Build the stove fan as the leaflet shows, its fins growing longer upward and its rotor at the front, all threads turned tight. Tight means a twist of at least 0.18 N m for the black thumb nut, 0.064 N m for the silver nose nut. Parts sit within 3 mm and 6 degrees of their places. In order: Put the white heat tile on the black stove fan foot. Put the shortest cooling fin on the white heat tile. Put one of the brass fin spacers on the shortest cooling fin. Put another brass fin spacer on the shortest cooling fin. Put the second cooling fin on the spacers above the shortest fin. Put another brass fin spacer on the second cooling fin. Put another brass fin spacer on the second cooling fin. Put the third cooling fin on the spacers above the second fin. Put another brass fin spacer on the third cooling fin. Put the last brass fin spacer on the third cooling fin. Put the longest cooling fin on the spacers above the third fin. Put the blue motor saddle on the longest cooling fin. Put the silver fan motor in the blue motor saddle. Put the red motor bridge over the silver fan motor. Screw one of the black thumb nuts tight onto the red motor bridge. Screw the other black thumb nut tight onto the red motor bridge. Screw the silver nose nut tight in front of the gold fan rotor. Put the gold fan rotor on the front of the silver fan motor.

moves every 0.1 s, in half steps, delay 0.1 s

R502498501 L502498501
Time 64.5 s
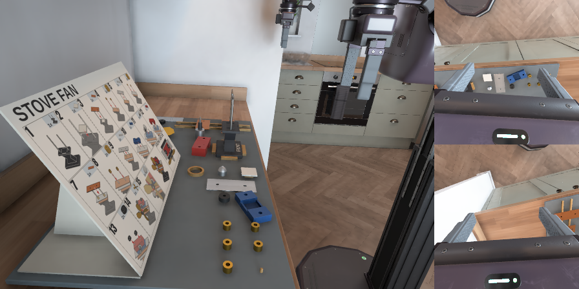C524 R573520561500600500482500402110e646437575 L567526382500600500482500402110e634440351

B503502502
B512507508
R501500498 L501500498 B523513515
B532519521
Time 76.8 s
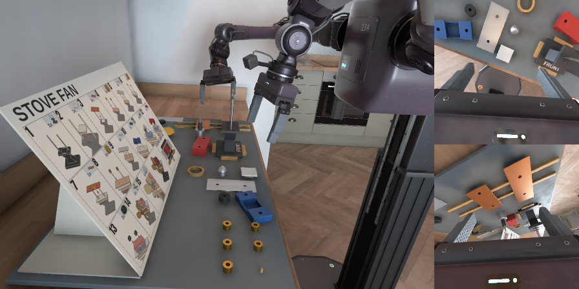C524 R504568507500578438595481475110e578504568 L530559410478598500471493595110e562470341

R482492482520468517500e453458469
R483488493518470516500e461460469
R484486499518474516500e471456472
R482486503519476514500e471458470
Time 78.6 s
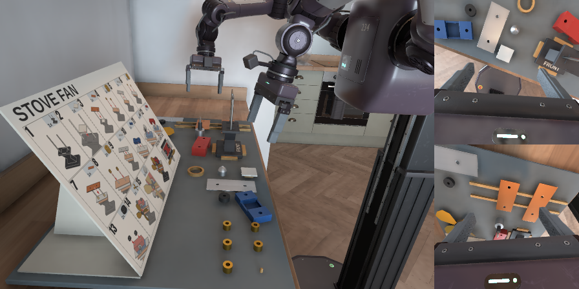C524 R492560508499596472596508526110e563480553 L530559410478598500471493595110e562470341

R505496497
hold
hold
R502502499501488504460 L502518499499508502460
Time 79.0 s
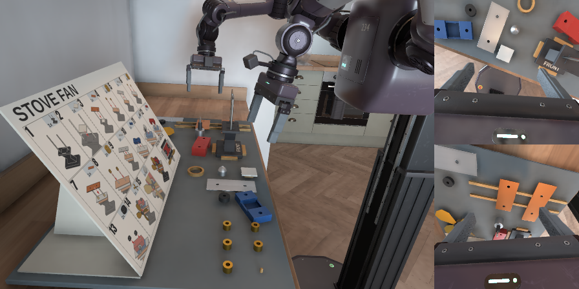C524 R493560508499596472596508526110e563480554 L530559410478598500471493595110e562470341

R502506499502474509460 L502540499496518501460
R502510499500458513460 L502564499494530500460
R500512500501444517500 L502580499491538502500e471530512
R500514500501436519465 L501570498493532502460e475526513
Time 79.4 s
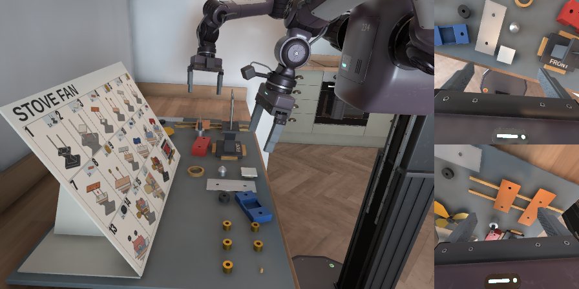C524 R493562508499596472589513544097e563480554 L530568410478598501484496599108e559474342

R502514499501434519500 L502546499496522501461
R504514499501434519500e491508495 L504522499
R504514499501436519500 L504506499500504500500
R504516499501436519500e491510495
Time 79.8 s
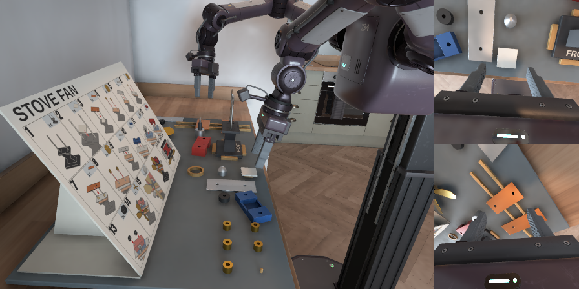C524 R492565508499596472554524581065e563480553 L530579410478597501502500600069e555478344

R502516499501434519500e491510495
R502514499501434519500e491510495
R502514499501434519500e492514498
R502516499501436519500
